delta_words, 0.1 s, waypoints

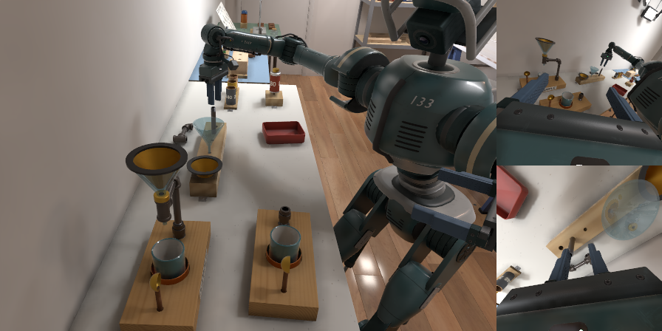R -100 471 1176, 0 100 0, -44 0 -90, 34. L 294 324 453, -76 7 64, 64 -6 76, 110. Base. Camera 669, 2 53 85, 100 -3 0

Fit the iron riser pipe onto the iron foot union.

R left 19 down 8 away 41 ccw 4 tipleft 1 L right 0 B500500500
